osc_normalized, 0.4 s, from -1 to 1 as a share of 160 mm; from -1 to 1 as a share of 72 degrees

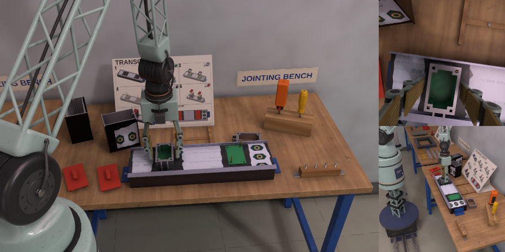R 571 131 100, 0 0 -100, 68 -73 0, 82. Base. Camera -130 -600 993, 60 52 -61, 64 -77 -3

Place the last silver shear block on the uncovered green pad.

[0.000, 0.000, 0.028, 0.000, 0.000, 0.000, 0.07, 0.000, 0.000, 0.000]
